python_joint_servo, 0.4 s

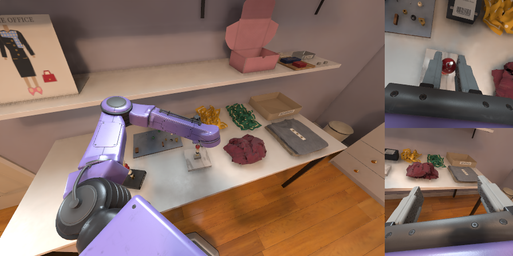R joints 3 10 -103 127 46 140 -119, 317 -460 1159, 84 53 -12, 53 -76 38, 94. L joints 101 52 68 120 15 115 81, 511 274 1018, 43 48 -77, 75 -66 0, 25. Torso joints 826. Head 34 45. Camera 118 45 1544, 59 40 -71, 56 -83 0
right.servo_j([0.047, 0.174, -1.791, 2.208, 0.797, 2.441, -2.082])
right.gripper.move(0.094)
left.servo_j([1.758, 0.908, 1.180, 2.093, 0.263, 2.005, 1.413])
left.gripper.move(0.025)
torso.move(0.826)
head.move(0.593, 0.785)

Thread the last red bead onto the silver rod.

right.servo_j([0.048, 0.176, -1.791, 2.208, 0.798, 2.442, -2.079])
left.servo_j([1.641, 0.889, 1.172, 2.058, 0.195, 1.945, 1.490])
left.gripper.move(0.000)
torso.move(0.825)
